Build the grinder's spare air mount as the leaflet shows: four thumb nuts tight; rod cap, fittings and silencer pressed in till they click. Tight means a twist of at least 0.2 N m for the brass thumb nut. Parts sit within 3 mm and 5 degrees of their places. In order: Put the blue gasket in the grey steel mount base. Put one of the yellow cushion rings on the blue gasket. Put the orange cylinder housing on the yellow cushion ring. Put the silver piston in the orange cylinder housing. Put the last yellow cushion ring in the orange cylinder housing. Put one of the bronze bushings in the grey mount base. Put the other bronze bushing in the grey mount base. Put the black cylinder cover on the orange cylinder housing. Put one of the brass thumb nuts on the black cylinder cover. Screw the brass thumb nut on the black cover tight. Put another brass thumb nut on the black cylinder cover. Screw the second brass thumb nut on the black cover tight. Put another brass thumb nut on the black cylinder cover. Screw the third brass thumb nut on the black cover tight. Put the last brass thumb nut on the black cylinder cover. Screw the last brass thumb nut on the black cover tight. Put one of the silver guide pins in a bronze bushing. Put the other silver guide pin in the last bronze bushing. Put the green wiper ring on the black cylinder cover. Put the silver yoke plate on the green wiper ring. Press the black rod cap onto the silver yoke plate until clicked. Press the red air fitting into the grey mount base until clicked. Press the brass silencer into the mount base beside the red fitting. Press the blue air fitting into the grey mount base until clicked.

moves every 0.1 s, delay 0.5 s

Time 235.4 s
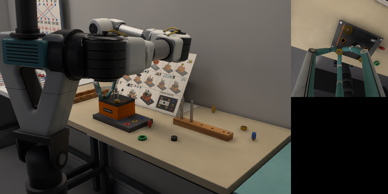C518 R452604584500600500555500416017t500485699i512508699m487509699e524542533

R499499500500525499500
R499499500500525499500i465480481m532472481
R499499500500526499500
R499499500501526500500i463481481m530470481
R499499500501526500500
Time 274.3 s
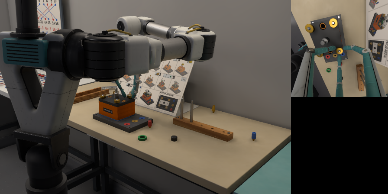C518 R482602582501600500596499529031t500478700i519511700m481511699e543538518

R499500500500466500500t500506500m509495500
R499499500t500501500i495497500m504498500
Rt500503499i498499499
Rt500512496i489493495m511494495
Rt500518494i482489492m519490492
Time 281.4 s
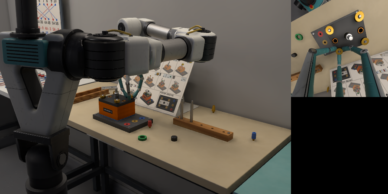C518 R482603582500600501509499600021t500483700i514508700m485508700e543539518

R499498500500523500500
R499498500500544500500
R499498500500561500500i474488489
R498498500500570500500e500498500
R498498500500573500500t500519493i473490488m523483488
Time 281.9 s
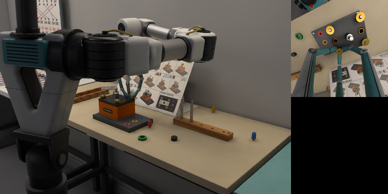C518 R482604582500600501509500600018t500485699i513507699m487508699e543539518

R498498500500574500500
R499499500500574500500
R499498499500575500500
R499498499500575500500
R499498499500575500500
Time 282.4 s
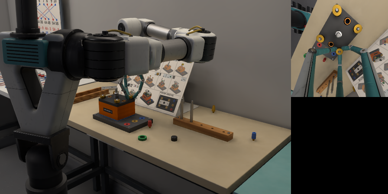C518 R482604582500600500575500566018t500485699i514506699m487509699e543539518

R498498499500575500500
R498498499500575499500
R498498499500575499500m525483488
R498498500500574500500
R498499500500574500500i473490489m524483488
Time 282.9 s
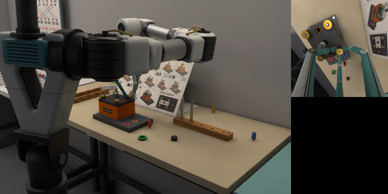C518 R482604582500600500596500472018t500485699i513507699m487508699e543540518

R498499500500574500500
R498498499500575500500e501500499
R498498499500575500500
R498498499500575500500
R498499500500575500500
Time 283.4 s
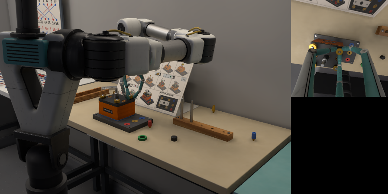C518 R482604582500600500527500404018t500485698i513507699m487508699e542541518

R498499500500575500500
R498498500500575500500
R498498500500574500500
R498498500500574500500
R498499500500575500500
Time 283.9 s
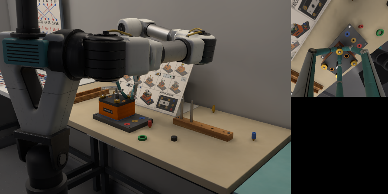C518 R482604582500600500432500427018t500485698i513508699m487508699e543541518

R498499500500571500500t500514496i479492492m519487492
R498498500500550500500t500505499i493497498m507495498
R499498501500523500500t500499500i501500500m499500500
R499497500500487499500i501501500m499501500
R499497500500457499500t500499500i501502500m498501500
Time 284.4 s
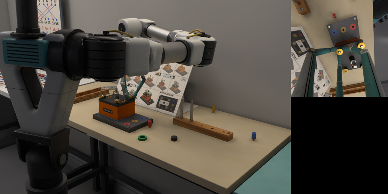C518 R482604582499600500402499519018t500485699i513508699m487508699e542543518

R499496500500438500500t500499500i501502500m498501500
R498496500500429500500t500498499i502501499m497501499
R499497499500425500500e501494499
R498498499500424500500t500498500i502501500m498501500
R499499499500424500500
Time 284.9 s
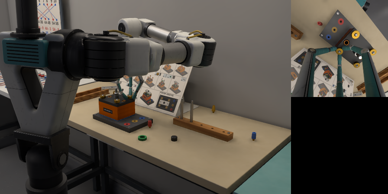C518 R482603582500600500409500541023t500482699i516509700m485509699e542543518

R498500499500424500500t500499501
R499501500500424500500
R498501499500423500500t500499500
R498502499500423500500
R498502499501427500500t500503500i498499500m502500500
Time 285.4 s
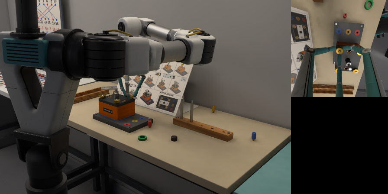C518 R482603582500600499416499446029t500479699i518510699m482510699e542541518

R499501499501445500500t500509500i493496500m507496500
R499500499500466500500t500501500i497499500m502499500
R499499499500483500500t500506497i489494496m510494496
Rt500514494i482488492m519490492
Rt500519493i477485490m524487490
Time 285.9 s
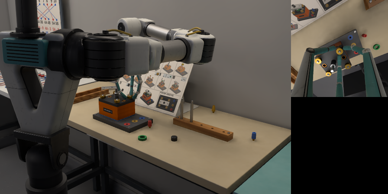C518 R481604582500600499503499400029t500479699i518510699m482510699e542541518

Ri478485490
Rt500514495i482488492m520490492
Rt500511497i486490494m516493494
R499498500500501500500t500513496i483488493m519491493
R499499500500508500500t500517494i478485490m523488490
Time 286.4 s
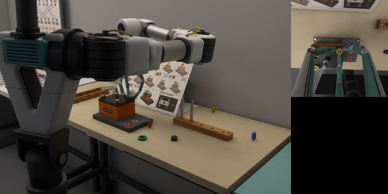C518 R482604582500600500533500406019t500484698i513508698m486507698e542541518

R499499500500516500500
R498499500500521499500t500517494m524487490
R498498499500524499500i477486490
R499498500500525500500t500517494i475487489m523484489
R499498500500526500500t500518494i473488489
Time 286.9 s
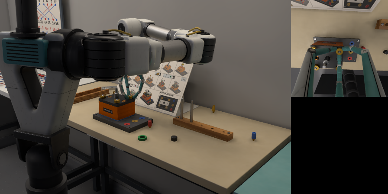C518 R482604582500600499531500405018t500484698i513508698m487508698e542541518

R499498500500526500500i472488488m523482488
R499498500500526500500t500519493i472488488m524482488
R499498500501526500500i471487487m525482487
R499498499501526500500t500520493i470487487m525481487
R499498499500525500500i469487486m526480486
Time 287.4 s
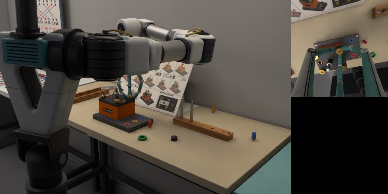C518 R482604582500600499500499400018t500485698i515506698m488509698e542541518

R499498500500525500500t500522492i467486485m528479485
R499498500500526499500i467486484
R498498500500526499500t500523491i466485484m529478484
R498498500500526500500t500523491i465485483m530477483e501498500
R498498500500526500500t500524490i463485482m531476482
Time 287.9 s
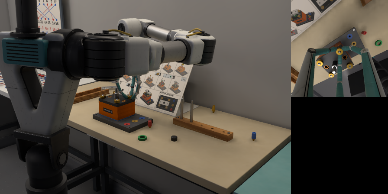C518 R482604582500600500466500406018t500485698i514506698m488508698e542542518

R499498499500526500500
R499498499500526500500
R499498499500526500500t500524491i462486482m530475482
R498498499500526500500
R498498499500526499500i461489482m529473482
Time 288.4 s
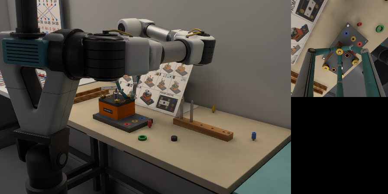C518 R482604582500600499435499424017t500485697i514506698m488509698e542541518

R498498500500526499500
R498498500500526500500i460492482m527470482
R498498500500524500500
R498498499500518500500i459494482m526468482
hold
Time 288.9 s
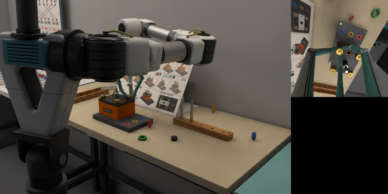C518 R482604582499600500413499451017t500486697i515503698m490511698e543541518

Ri458496482m525466482
hold
R498498500i458497482m525465481
hold
R498498500500502500500t501524491i458499482m524464481
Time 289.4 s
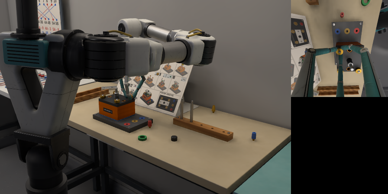C518 R482604582500600499403500477017t500486697i515503698m490511698e542542518

R498498500500505500500
R498498500500509500500t501523491i457500482m524463481
R498498500500511500500
R498498500501512500500
Rt501525491i465489483m523463481
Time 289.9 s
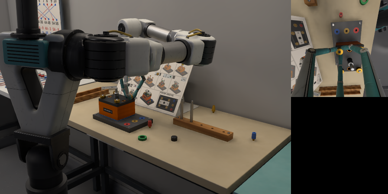C518 R482604582500600499402499478017t500485697i515503698m489510698e542542518

R497498497500505500500t500527490i499481498m528501490
Ri505484502m529505491
hold
Rt500497503i527510512m494519508
Rt500497504i528507512
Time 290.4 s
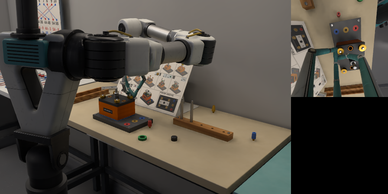C518 R483604583500600500400500490024t500489696i475504682m494482690e543542518

Rt500497503i526509511m495518507
Ri526508510
R497504496499500500500i529509511m504508501
Rt500503499i533510512m505503500
Rt500504498i537511512m505503499
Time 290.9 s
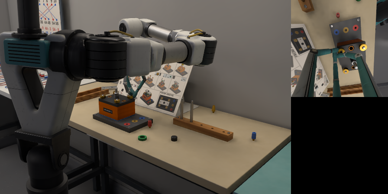C518 R483603583500600500400500492014t500488700i488501690m489490696e542541518

Rt500505498i540512513m505503499
R499499499500500500500i544513513m505503499
R499499498t500505499i547515514m505503499
Rt500505499i549516513
Rt500504499i546515510
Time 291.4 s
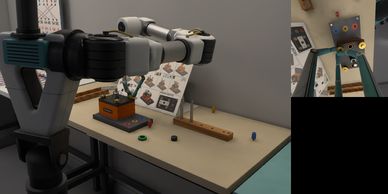C518 R482603584500600501400500493012t500486701i492500692m485501701e542541519

Rt500500499i545515509
R499506493499497499500t500498500i546515508
R499507493499490499500i546515508
R499507493499485499500t500495501i549518507m497502500
R499508493498487499500t500490501i555521505m493505500
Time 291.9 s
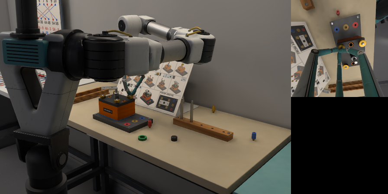C518 R482601585499600502400500493004t500491699i503502697m489505700e542540519

Rt500490500m492505500
hold
hold
hold
Ri486497499
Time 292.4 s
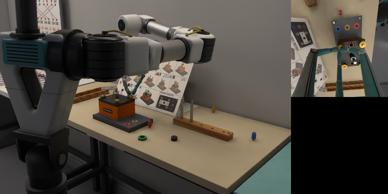C518 R482600585500600503402500482014t500484700i507504697m486508700e542540519

Ri466489498
Ri467490497
Ri483495497
R498493499500495500500
R496477496500482500500i498499500
